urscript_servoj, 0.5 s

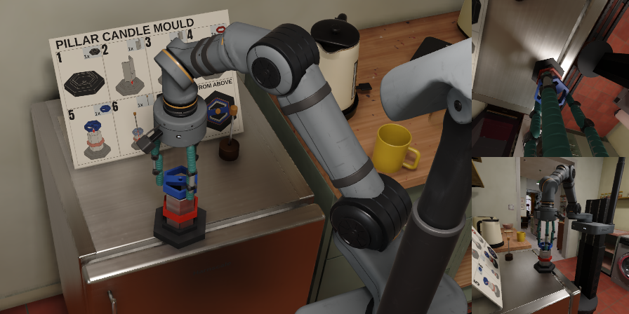R joints -4 -26 37 90 -17 62 36, 568 215 145, 0 -1 -100, -38 -93 1, 67. Torso joints 820. Camera -417 566 1242, 64 -31 -70, -38 -92 6
servoj([-0.0715, -0.4595, 0.6479, 1.5777, -0.3015, 1.0808, 0.6348])
rq_move(122)
set_torso([0.820])

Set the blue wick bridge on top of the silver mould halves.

servoj([-0.0667, -0.4655, 0.6506, 1.5987, -0.2915, 1.0450, 0.6546])
rq_move(142)
